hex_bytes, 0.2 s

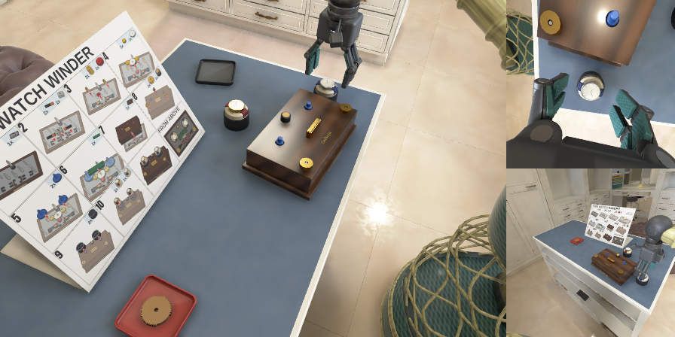R 196 566 791, 0 100 -1, -85 0 52, 80. Base. Camera 653, 2 76 65, 100 -3 0

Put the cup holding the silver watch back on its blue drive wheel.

7FE80381F800800800486800800800
